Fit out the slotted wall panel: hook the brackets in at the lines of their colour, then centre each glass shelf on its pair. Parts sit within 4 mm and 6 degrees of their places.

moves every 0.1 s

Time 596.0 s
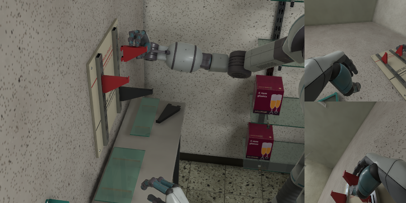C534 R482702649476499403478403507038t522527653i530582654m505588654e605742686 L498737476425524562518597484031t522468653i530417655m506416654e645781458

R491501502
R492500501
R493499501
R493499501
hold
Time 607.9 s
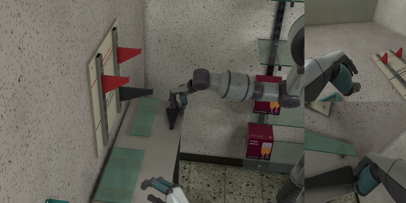C534 R534808689500600503431498573022t521536653i530580655m506577654e666772667 L497737476425524562518597484031t522468653i530417655m506416654e645780458

Rm500501500
R500500500
Rt501504499
Rt500502500i500498500m500499500
Rt500499500i500501500
Rm500501500
Ri500501500
Rt500499500i500501500m500502500
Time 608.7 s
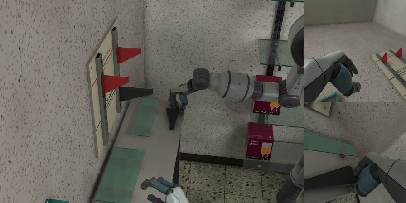C534 R534808689500600503431499572026t521534653i530581655m506578654e666772667 L497737476425524562518597484031t522468653i530417655m506416654e645780458

Rt500498500i500503500m501503500
Rt500494500i500507499m500507500
Rt500492500i500509499m500510500
Rt501494500i500506500
hold
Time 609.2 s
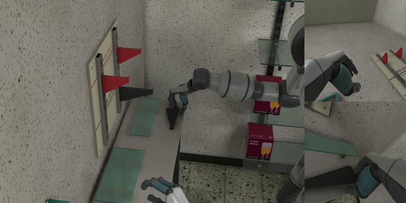C534 R534808689500600502431499572043t521526653i530590654m506589654e666772667 L497737476425524562518597484031t522468653i530417655m506416654e645780458

hold
Ri500499500
hold
R500499500
R500497500
R500494500
R500490500
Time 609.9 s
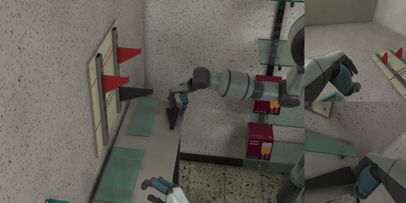C534 R534806689500600502431498572044t522526653i530590655m506590654e666772668 L497737476425524562518597484031t522468653i530417655m506416654e645780458

R500487500
R500486500e499496507
R500488500
R501492501
hold
